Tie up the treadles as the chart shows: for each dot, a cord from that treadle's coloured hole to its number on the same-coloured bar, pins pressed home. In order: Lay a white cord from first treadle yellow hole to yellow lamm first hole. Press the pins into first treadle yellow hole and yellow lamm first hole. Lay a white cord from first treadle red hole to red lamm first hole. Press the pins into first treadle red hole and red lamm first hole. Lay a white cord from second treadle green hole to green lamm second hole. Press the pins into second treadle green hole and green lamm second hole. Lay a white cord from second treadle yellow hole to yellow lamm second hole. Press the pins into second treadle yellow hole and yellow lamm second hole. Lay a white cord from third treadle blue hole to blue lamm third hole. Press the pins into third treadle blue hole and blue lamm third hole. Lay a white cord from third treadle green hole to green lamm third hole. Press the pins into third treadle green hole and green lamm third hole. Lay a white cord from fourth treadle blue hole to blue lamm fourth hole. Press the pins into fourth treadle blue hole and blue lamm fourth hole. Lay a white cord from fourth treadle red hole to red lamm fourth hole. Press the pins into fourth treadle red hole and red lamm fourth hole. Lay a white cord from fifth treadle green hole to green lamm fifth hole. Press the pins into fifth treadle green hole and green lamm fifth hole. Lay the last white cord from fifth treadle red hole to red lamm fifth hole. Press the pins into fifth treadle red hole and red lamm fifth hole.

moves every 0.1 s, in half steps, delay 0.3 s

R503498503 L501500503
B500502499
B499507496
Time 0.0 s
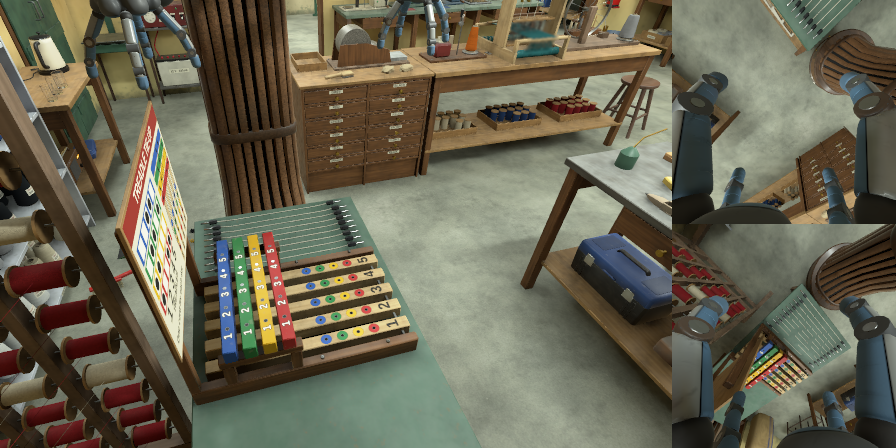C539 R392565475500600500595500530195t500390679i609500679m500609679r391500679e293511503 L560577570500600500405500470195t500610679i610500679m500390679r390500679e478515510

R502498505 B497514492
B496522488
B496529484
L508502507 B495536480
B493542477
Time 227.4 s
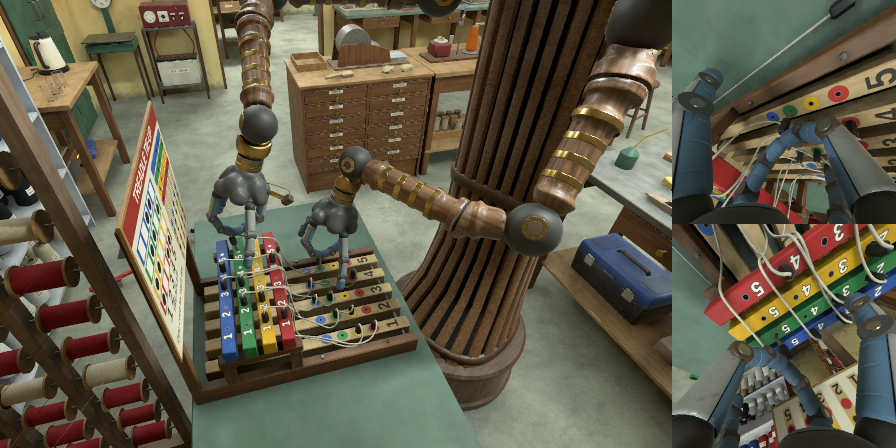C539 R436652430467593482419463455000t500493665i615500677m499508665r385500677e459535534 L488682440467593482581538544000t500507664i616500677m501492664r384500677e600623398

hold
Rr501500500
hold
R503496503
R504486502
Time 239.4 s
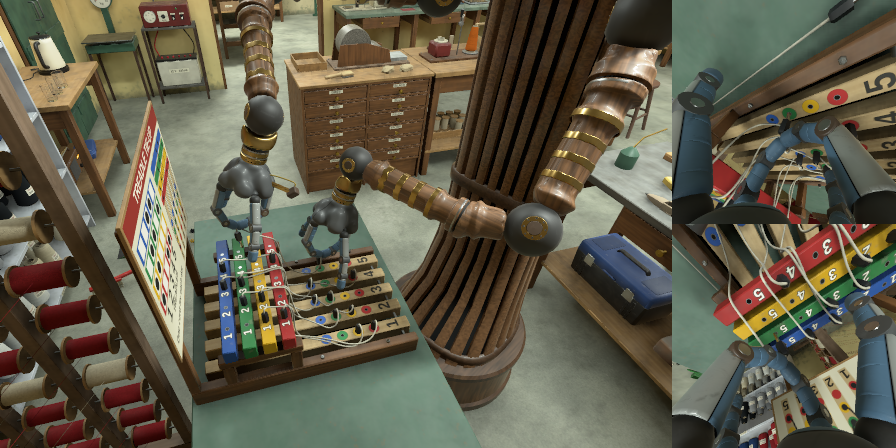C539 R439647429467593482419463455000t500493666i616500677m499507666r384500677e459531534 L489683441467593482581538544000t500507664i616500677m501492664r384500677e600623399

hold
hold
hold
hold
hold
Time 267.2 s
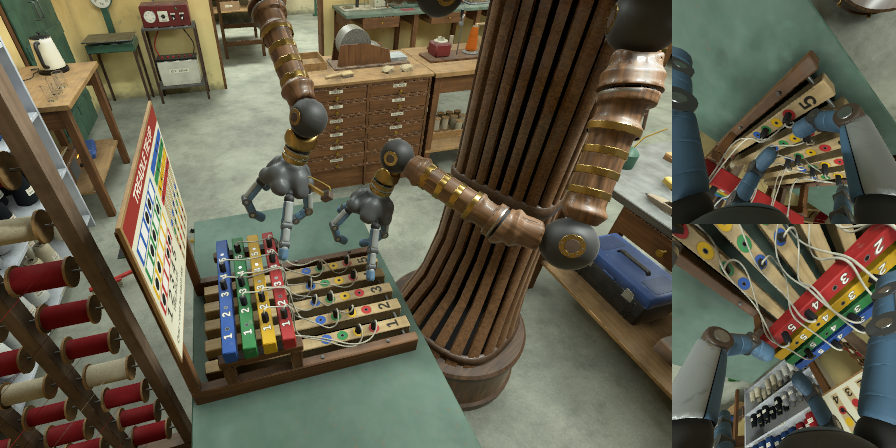C539 R461647439464593490411462476040t500470663i645500659m500530663r356500660e462521525 L512677450463593491589538524039t500529663i645500659m500471663r359500662e621633398

R535450533e502476531 L539448535r497500497e487502510
R525464523 L529464525e488500508
R517478512 L519480515e491500505
R511490506 L511490506
hold
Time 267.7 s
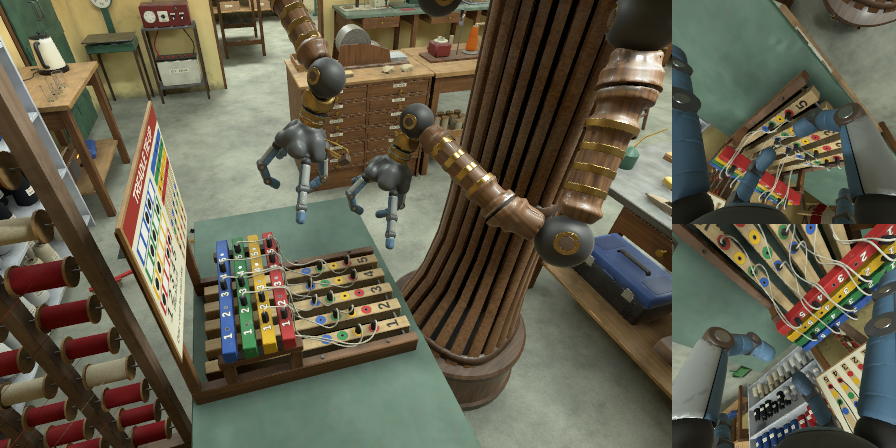C539 R470631448464593490411462476040t500470663i645500659m500530663r354500657e463510536 L522660459463592491589538524040t500530663i646500657m500470663r355500658e619632399

hold
hold
hold
hold
L503500500
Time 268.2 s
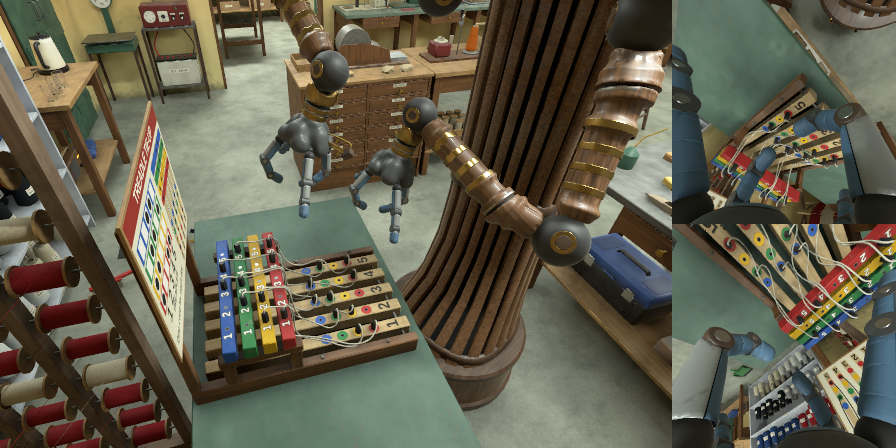C539 R471629449464593490410463476040t500470663i645500659m500530663r354500657e463508538 L524658461464593491590537524040t500530663i646500657m500470663r354500658e618632400

hold
hold
hold
hold
hold
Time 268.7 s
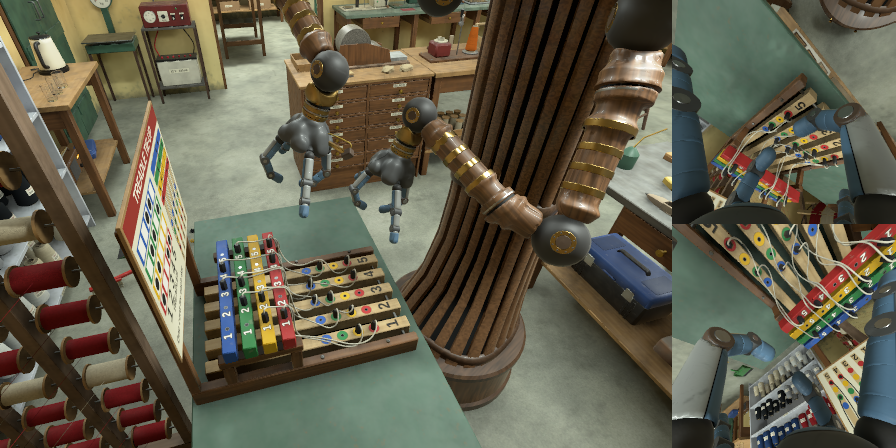C539 R471629449464593490410463476040t500470663i645500659m500530663r354500657e463508538 L524658461464593491590537524040t500530663i646500657m500470663r354500658e618632400

hold
hold
hold
hold
hold
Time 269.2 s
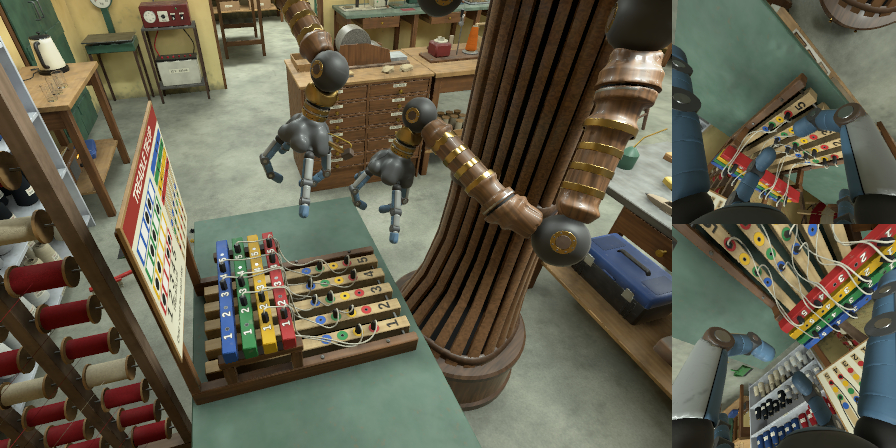C539 R471629449464593490410463476040t500470663i645500659m500530663r354500657e463508538 L524658461464593491590537524040t500530663i646500657m500470663r354500658e618632400

done
